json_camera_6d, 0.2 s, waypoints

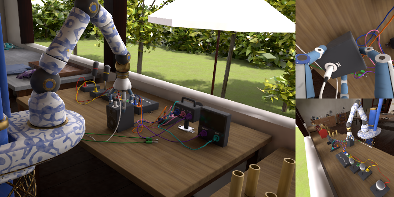R -131 36 1477, -5 95 31, 96 13 -25, 94, tips 0 -60 147, 43 23 147, -49 27 147. Base. Camera 1376, 5 -95 -31
{"arm": {"position": [-0.131, 0.036, 1.477], "rotation": [0.275, -0.284, 0.918, 0.960, 0.129, -0.248], "gripper": 0.094, "thumb": [0.000, -0.060, 0.147], "index": [0.043, 0.023, 0.147], "middle": [-0.049, 0.027, 0.147]}, "base": [0.000, 0.000, 0.000]}

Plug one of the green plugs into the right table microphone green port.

{"arm": {"position": [-0.128, 0.037, 1.476], "rotation": [0.273, -0.255, 0.928, 0.959, 0.152, -0.241], "gripper": 0.079, "thumb": [-0.001, -0.038, 0.146], "index": [0.027, 0.015, 0.144], "middle": [-0.024, 0.001, 0.141]}, "base": [0.000, 0.000, 0.000]}
